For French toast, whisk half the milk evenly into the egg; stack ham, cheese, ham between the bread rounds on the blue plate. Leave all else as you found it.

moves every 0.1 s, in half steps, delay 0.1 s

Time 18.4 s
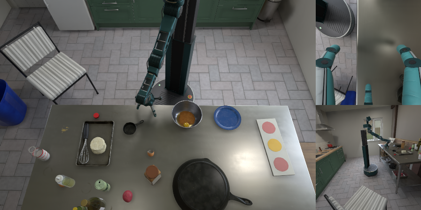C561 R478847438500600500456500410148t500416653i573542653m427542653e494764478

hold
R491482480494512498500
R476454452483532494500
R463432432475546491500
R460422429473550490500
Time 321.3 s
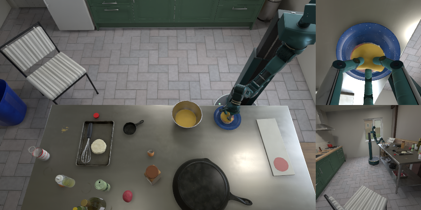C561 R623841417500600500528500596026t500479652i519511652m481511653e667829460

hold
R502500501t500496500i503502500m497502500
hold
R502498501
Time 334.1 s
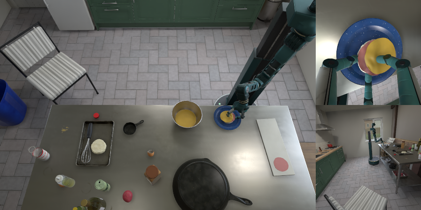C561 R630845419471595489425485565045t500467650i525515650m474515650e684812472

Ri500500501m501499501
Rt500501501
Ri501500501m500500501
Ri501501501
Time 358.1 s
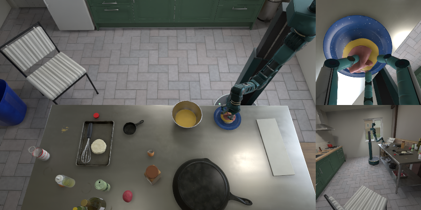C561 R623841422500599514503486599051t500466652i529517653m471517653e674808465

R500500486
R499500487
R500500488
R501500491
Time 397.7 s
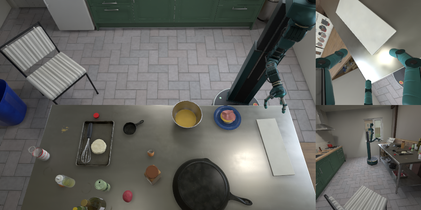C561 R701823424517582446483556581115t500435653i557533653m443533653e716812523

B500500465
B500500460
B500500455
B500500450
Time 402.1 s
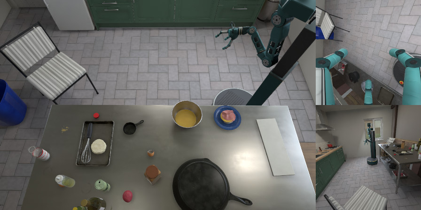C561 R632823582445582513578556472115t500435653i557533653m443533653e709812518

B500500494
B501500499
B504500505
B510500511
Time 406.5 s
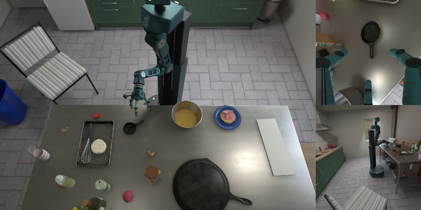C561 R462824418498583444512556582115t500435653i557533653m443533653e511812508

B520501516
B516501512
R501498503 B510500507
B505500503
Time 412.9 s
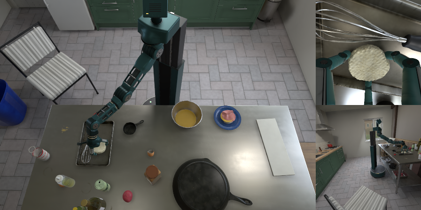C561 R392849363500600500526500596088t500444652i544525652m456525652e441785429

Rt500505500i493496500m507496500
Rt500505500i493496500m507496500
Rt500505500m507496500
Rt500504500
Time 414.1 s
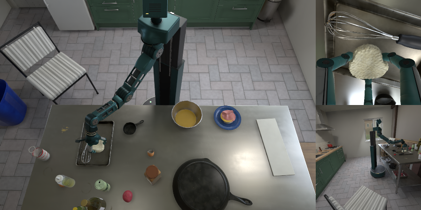C561 R393838363498600493526507596075t500450652i538522653m462522653e442789432

R584466494499478494500m502499500
R602480491504472493500
R612488491507470493500
R613486493507470493500
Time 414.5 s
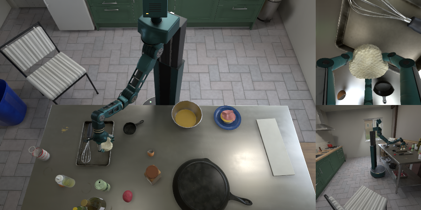C561 R410831362502600491510508599075t500450652i538522653m462522653e449796433

R614486496509470494500
R615486497508470495500
R615486497506470494500
R614486499506470494500
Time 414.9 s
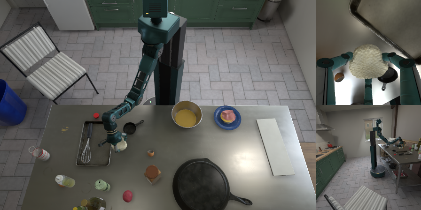C561 R434828361507600497489503599075t500450652i538522653m462522653e458800432

R613486501508470495500
R612486502507470497500
R614486503505470496500
R613486505505470496500
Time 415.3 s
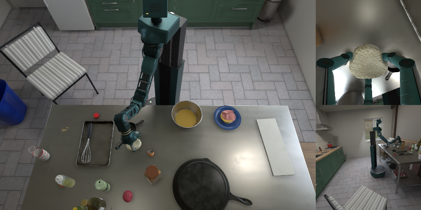C561 R458825362509600503468500595075t500450652i538522653m462522653e467802429

R613486508505470496500
R612488510504470498500
R613488512504470498500
R613488512504472498500
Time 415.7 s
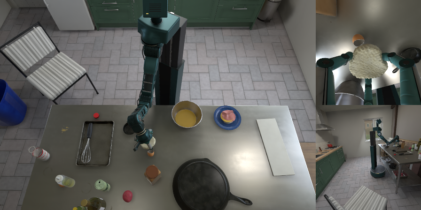C561 R481823364509599508449498586075t500450652i538522653m462522653e477804427

R614488515504472498500
R615488516503472499500
R611490518501472498500
R612492521501474498500
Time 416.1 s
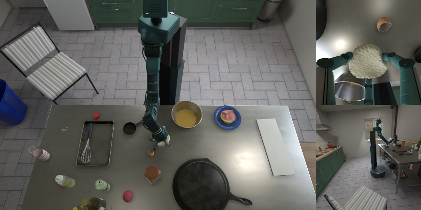C561 R505820367507599512432496574075t500450652i538522653m462522653e488803425

R611492523500474496500
R612490526500474496500
R611492527499476497500
R608494531499476497500
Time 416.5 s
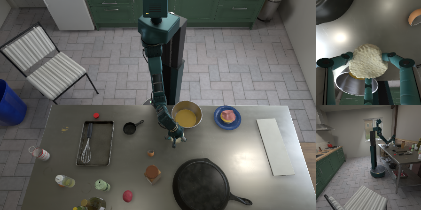C561 R528819372507599513420498560075t500450652i538522653m462522653e499803425

R609496534498476496500
R608496535498478496500
R609496538498478496500
R606496539499478494500
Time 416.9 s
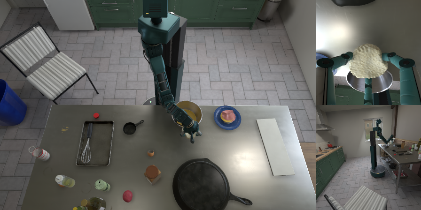C561 R550818379506599513411499546075t500450652i538522653m462522653e511802427

R605498543497480493500
R604500545494482494500
R604502549494482494500
R603502551494480494500
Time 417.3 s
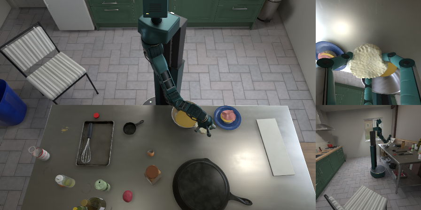C561 R572818388507599511405503532075t500450652i538522653m462522653e522801431

R602502553495482492500
R599502553495484492500
R598504555493484493500
R596506558491484492500
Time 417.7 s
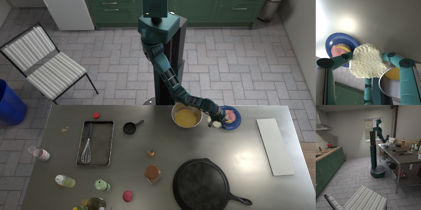C561 R593819398510599509402508520075t500450652i538522653m462522653e532799437

R595510563491484492500
R594510562489486491500
R584510558489488491500
R572508550490490489500
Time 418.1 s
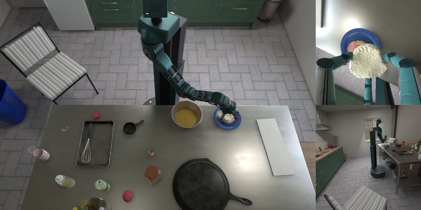C561 R613821411515599503401514508075t500450652i538522653m462522653e540798444

R550506537493492493500
R531504522496494495500
R514502509
R503500502
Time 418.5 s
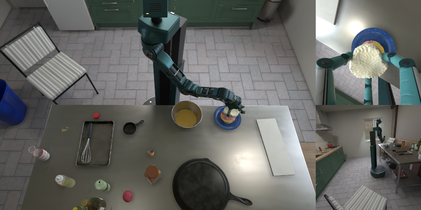C561 R623822417519598500402519502075t500450652i538522653m462522653e544797449

hold
hold
hold
hold
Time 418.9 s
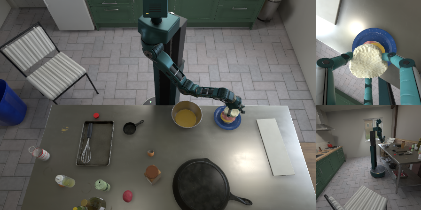C561 R623822417519598500402519502075t500450652i538522653m462522653e545797449

R501520503500500514500
R501540506499500528500
R500550507498500529500
R500548504499500521500
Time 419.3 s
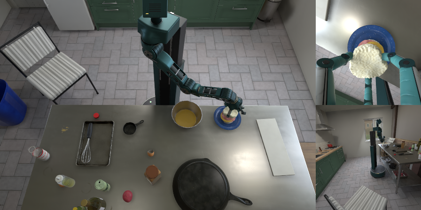C561 R623827418507600500400507502075t500450652i538522653m462522653e547795450

R498542503
R497534501501500503500
R497528501
R500522500
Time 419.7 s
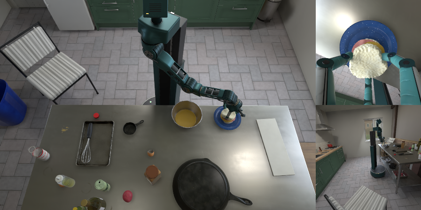C561 R622836418500600500400500502075t500450652i538522653m462522653e549794450

R500520500498500499500
R500518500
R500512500
hold
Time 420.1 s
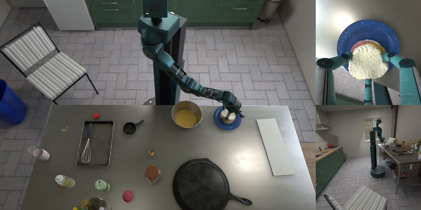C561 R622839418500600499400500502075t500450652i538522653m462522653e548795451

hold
hold
Rt500499500i501500500m500500499
Rt500493500i508505500m492504500
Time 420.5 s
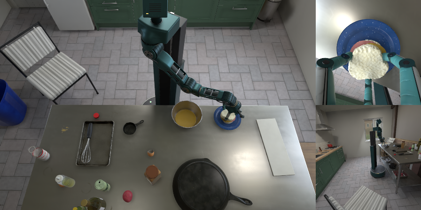C561 R622840418500600499400500502075t500450652i538522653m462522653e548795451

Rt500487500i516509500m484509500
Rt500486500i517510500m483510500
Rt500491500
hold
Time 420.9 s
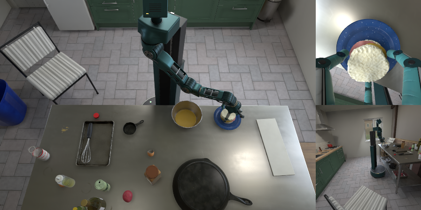C561 R622840418500600499400500502109t500436653i554531653m446531653e548795451

hold
hold
hold
hold
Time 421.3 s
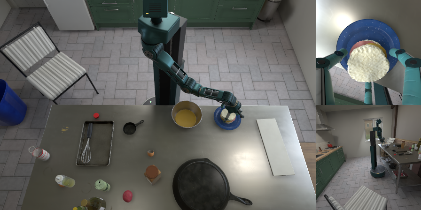C561 R622840418500600499400500502115t500434653i557533653m443533653e548795451

hold
hold
R500478500
R500454500501500498500t500497500i502501500m498501500
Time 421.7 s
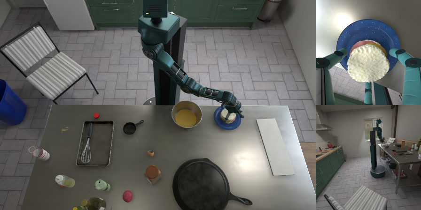C561 R622840418500600499400500502115t500434653i557533653m443533653e548795451

R501438498501500491500
R499436497501500484500m498501500
R499440494498500480500t500496500i504502500m496502500
R500446496499500478500t500498500i502501500m498501500
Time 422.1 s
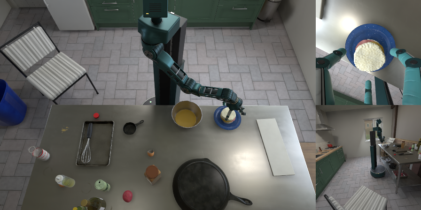C561 R623827418508600499400508502120t500431653i559534653m441534653e548795450

R500462496501500484500t500496500i504502500m496502500
R501476498500500488500
R500490500
hold
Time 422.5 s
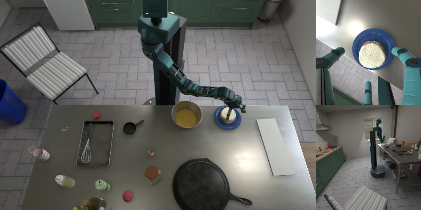C561 R623820417519598499402519502129t500427653i563536653m437536653e545797449

hold
hold
hold
R480468513500500488500t500495500i505503500m495503500
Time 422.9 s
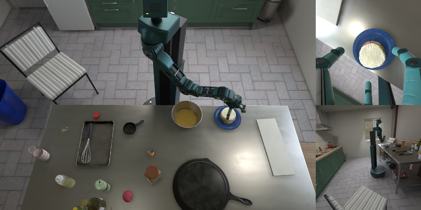C561 R623820417519598499402519502129t500427653i563536653m437536653e545797449

R461438525500500474500t500498500i502501500m498501500
R450430530499500468500t500494500i506503500m494503500
R454440528500500474500t500498500i502501500m499501500
R467458522500500481500t500493500i506503500m494503500
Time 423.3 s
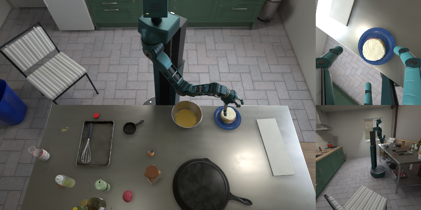C561 R616809422535594498407535502141t500421653i568539653m432539653e539803451

R483474513500500488500
R494490506
hold
R497500501
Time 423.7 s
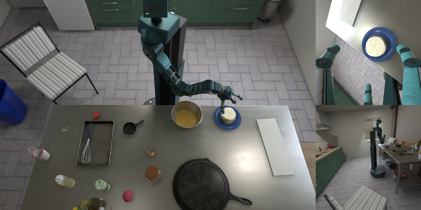C561 R613804424542591498409542502148t500416653i573542653m427542653e535807452

R497498501
hold
hold
hold
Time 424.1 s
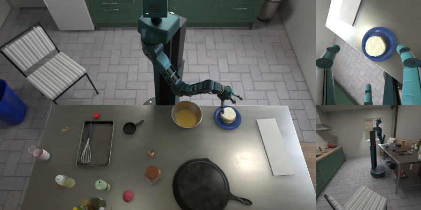C561 R613804424542591498409542502148t500416653i573542653m427542653e535806452

hold
R500500500
hold
hold
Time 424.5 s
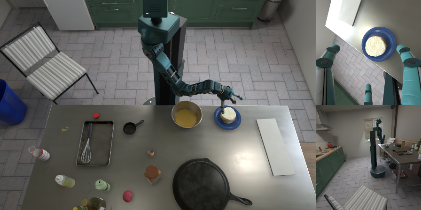C561 R613804424542591498409542502148t500416653i573542653m427542653e535806452

hold
hold
hold
hold
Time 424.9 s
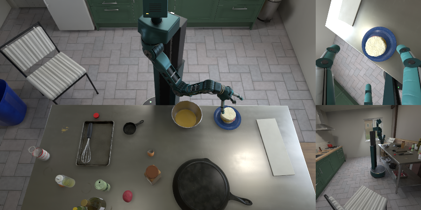C561 R613804424542591498409542502148t500416653i573542653m427542653e535806452

hold
hold
hold
hold
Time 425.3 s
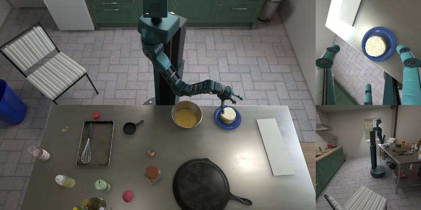C561 R613804424542591498409542502148t500416653i573542653m427542653e535806452

done
